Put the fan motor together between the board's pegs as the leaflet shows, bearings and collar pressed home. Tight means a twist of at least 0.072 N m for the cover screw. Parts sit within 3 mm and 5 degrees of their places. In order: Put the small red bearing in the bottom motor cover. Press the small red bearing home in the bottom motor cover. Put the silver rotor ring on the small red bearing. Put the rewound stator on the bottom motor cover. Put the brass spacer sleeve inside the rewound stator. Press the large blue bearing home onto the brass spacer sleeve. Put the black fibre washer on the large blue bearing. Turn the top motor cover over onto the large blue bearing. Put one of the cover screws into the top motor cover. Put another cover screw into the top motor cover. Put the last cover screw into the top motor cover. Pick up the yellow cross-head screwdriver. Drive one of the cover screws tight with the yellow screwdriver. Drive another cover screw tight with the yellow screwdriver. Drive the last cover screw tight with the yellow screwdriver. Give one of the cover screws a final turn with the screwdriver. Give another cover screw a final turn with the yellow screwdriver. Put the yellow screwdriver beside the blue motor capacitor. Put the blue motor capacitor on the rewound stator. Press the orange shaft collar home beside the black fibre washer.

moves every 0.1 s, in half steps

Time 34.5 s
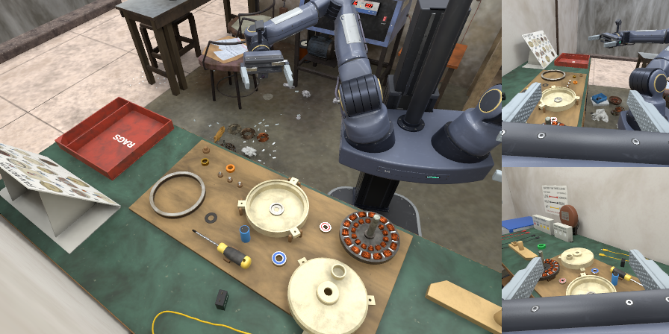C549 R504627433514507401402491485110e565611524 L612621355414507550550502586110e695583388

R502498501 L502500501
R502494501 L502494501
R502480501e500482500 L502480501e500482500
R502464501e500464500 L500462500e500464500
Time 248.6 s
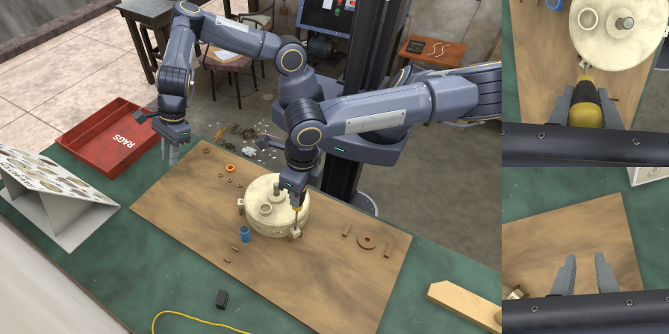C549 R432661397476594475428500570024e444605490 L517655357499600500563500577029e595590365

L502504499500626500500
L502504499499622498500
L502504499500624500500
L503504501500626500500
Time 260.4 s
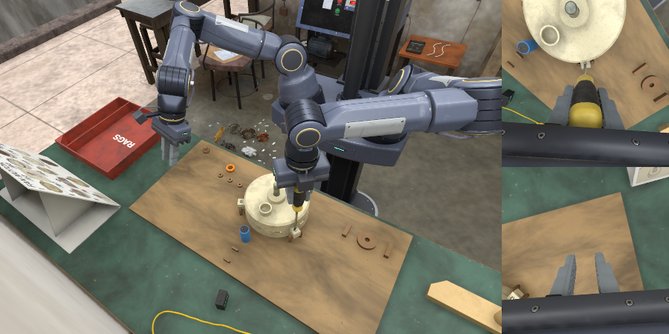C549 R432661397476594475428500570024e444604490 L517656357500600500599500517029e595596361

L502504499500574500500
L503506501500574500500
L503506501500576500500
L503506501499576498500e497526488
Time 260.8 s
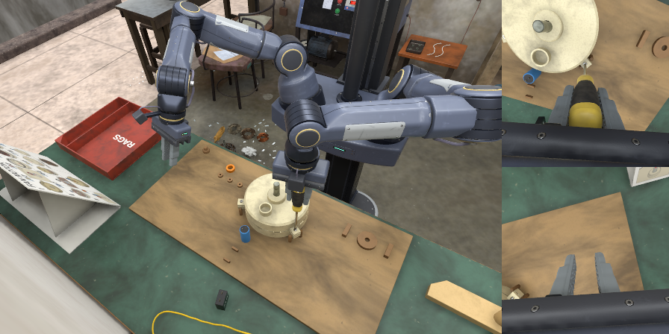C549 R432661397476594475428500570024e444604490 L517656357500600500591500460029e595599360

L503506501500574500500
L503504501500570500500
L503504501500544500500
hold
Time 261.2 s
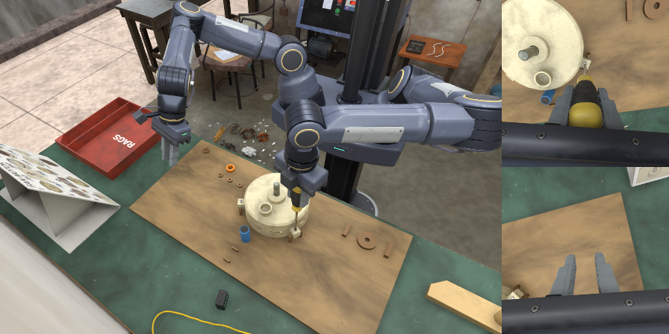C549 R432661397476594475428500570024e444605490 L517656357499600500566500425029e595602358

L503504501500504500500
hold
hold
L503498501
L503490501499492498500
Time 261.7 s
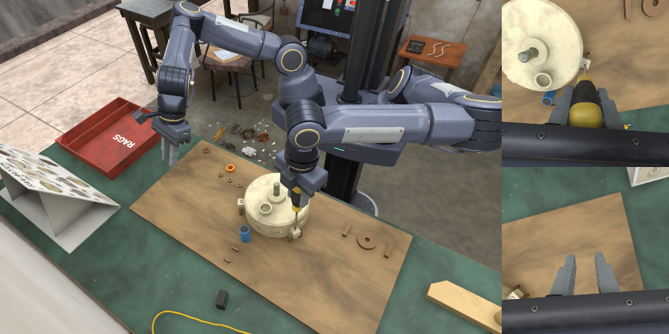C549 R432661397476594475428500570024e444605490 L517656357499600500564501423029e595603358

L503490501499452498500
L503492501499406498500
L504498502500382500500
L504496502501380502500
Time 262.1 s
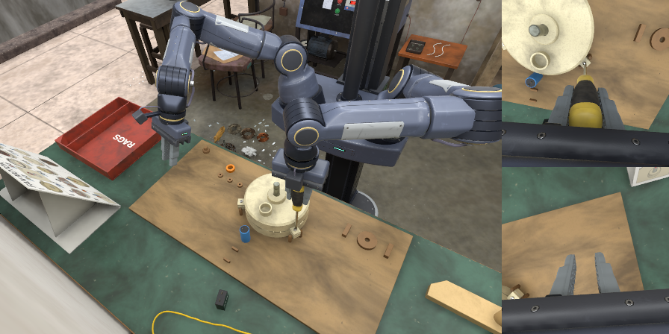C549 R432661397476594475428500570024e444604490 L517655356501600500595499467029e595598360

L502498503501378502500
L504498502500378500500
L504498502500374500500e496480512
L502496503500374500500
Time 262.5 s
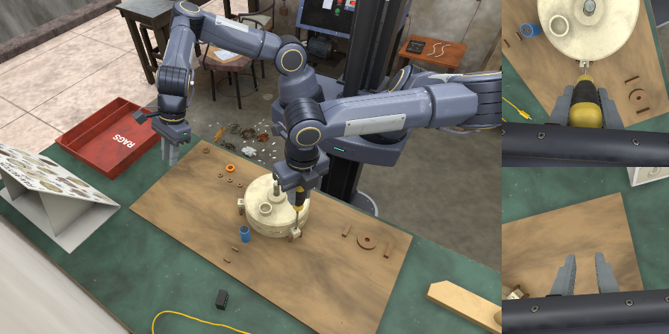C549 R432661397476594475428500570024e444604490 L517655357500600500585500552029e595593363

L501498502500376500500
L501498502498378501500
L501498502498378501500
L502498503500378500500
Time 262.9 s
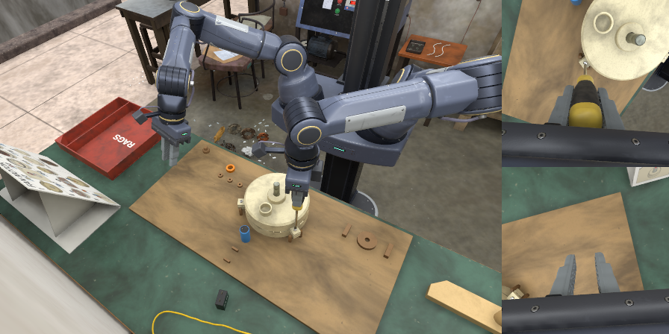C549 R432661397476594475428500570024e444604490 L517655357500600500514500599029e595588367

L502498503500376500500
L501498502500378500500
L501498502500376500500
L501498502500380500500
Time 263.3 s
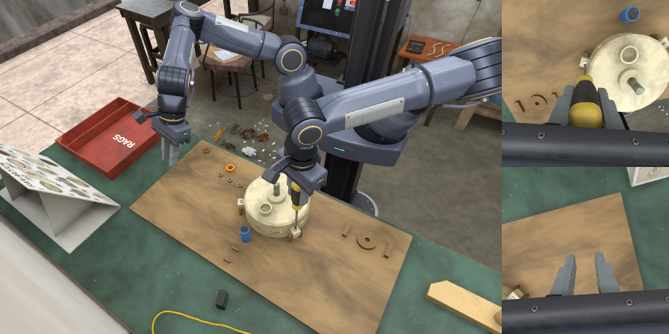C549 R432661397476594475428500570024e444604490 L517655357500600500440500580029e593582371

L503498501500380500500
L502498499500376500500
L500498500500378500500
L500498500500376500500
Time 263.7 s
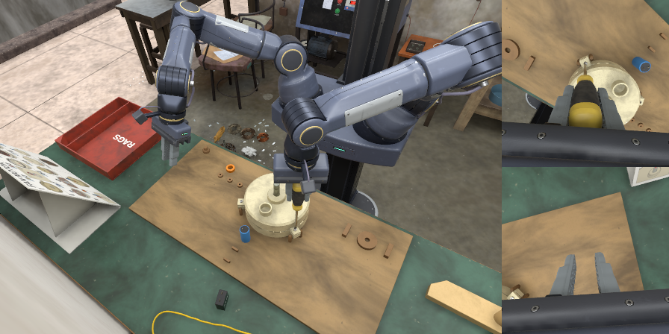C549 R432661397476594475428500570024e444604490 L516655357500600500400500495029e591578376

L503498501499376498500
L503498501500386500500
L501498502500426500500
L503498501500472500500
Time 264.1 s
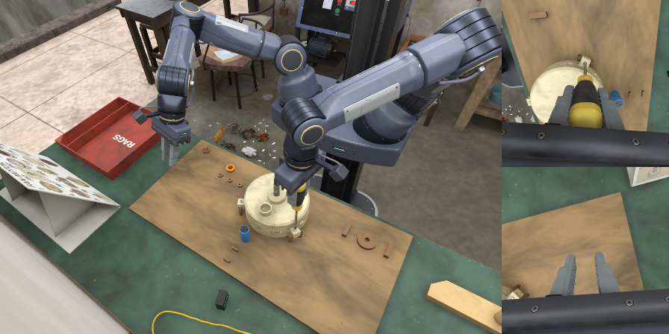C549 R431661397476594475428500570024e444604490 L516655357500600500431500428029e589575380

hold
hold
L503504501
L503510501500508500500
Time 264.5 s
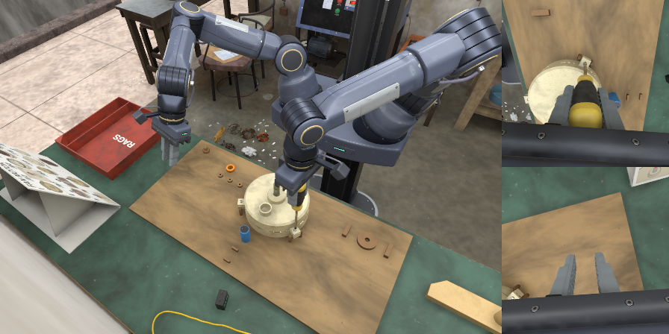C549 R432661397476594475428500570024e444604490 L516655357500600500432500426029e589575380

L504510502500548500500
L504506502500592500500
L504506502500618500500
L504506502500622500500
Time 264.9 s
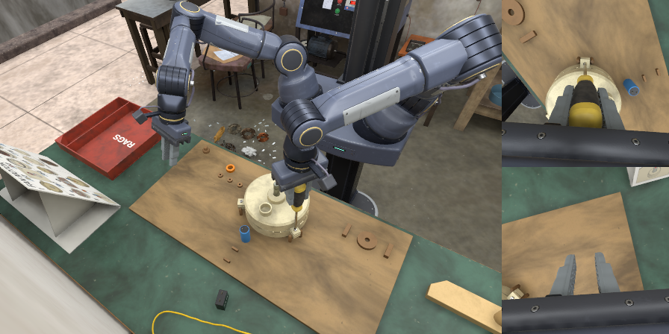C549 R432661397476594475428500570024e444604490 L516656357500600500404500471029e590577377

L504506502500624500500
L504506502500618500500
L504506502500592500500
L503506501500562500500
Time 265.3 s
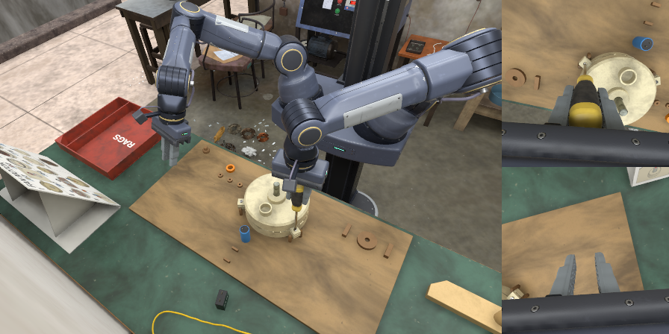C549 R432661397476594475428500570024e444605490 L516656357500600500412500547029e592581373

L503506501500546500500
L503506501500544500500
L504506499500544500500
L504506499500544500500e504516485
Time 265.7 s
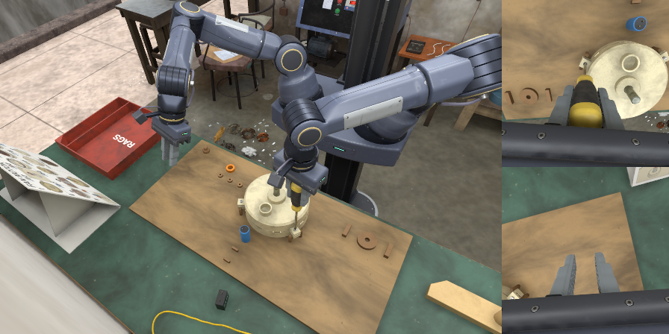C549 R432661397476594475428500570024e444605490 L517656357500600500430500572029e593582371

L504506502500542500500
L503498501500490500500
hold
hold
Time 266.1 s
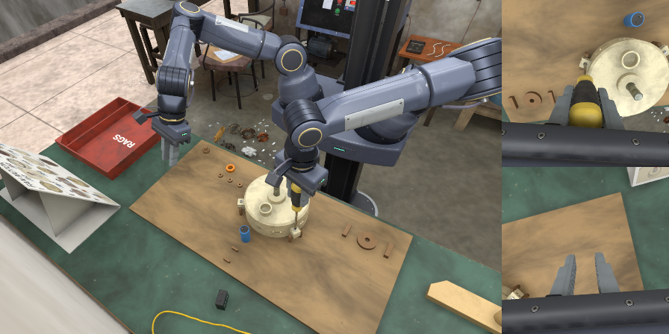C549 R431661397476594475428500570024e444605490 L517656357500600500433500574029e593583371

hold
hold
L504500502500504500500
L504502502500508500500
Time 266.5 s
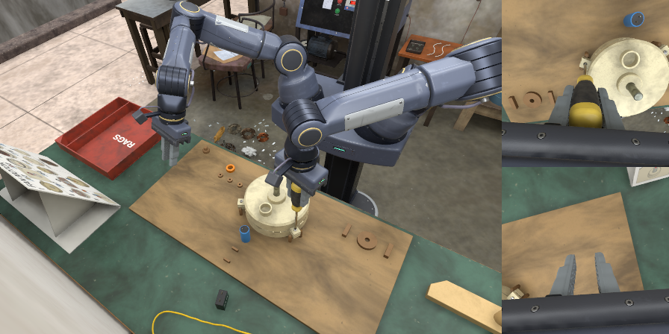C549 R432661397476594475428500570024e444604490 L517656357500600500434500575029e593583371

L504496502500508500500
L502492503
L502490503
hold
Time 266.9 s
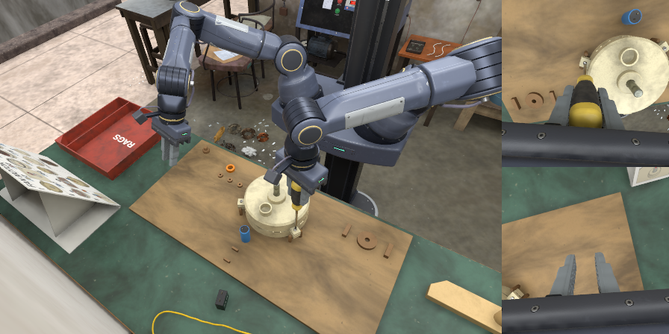C549 R432661397476594475428500570024e444604490 L517655357500600500436500577029e593583371

hold
hold
L502474499500484500500
L501450502500468500500
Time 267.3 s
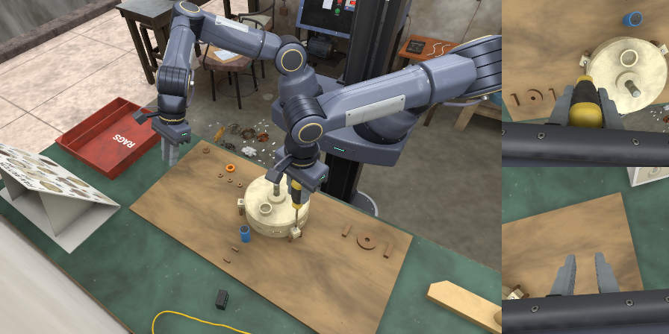C549 R432661397476594475428500570024e444604490 L517653357500600500433500574029e593582371

L503434515500460500500
L505436533500460500500
L508456565500460500500
L508482594500460500500
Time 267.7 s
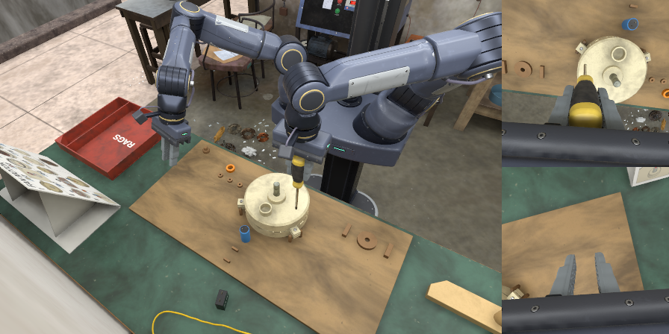C549 R432661397476594475428500570024e444604490 L517641367500600500413500549029e595576377

L509496610500460500500
L509498613500460500500
L509498610500460500500
L509500605500460500500
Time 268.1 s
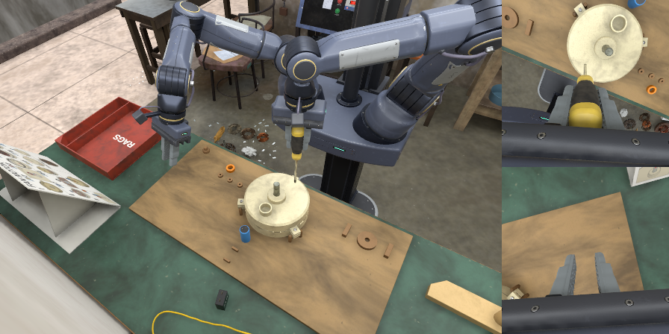C549 R431661397476594475428500570024e444604490 L519641386500600499403500526029e596569386

L509510591502460499500
L507522570503460501500
L505538540501460502500
L505550518500460500500
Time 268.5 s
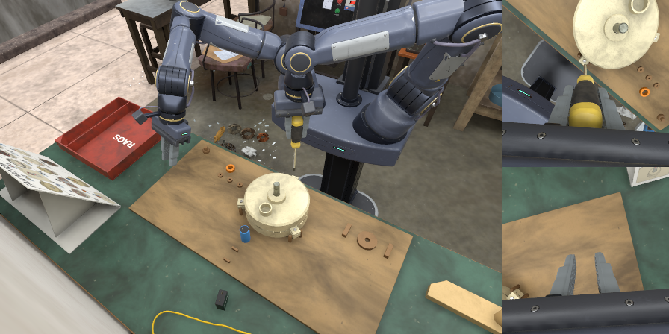C549 R431661397476594475428500570024e444605490 L519646401500600500400500497029e595566391

L503546505500460500500
L503534501500464500500
L503518501500476500500
L503506501
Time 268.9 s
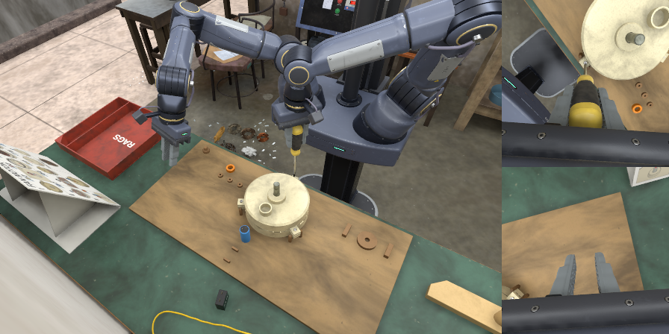C549 R431661397476594475428500570024e444605490 L520654402500600500404500472029e592566391

hold
hold
L502500499
L502504499
L503510501
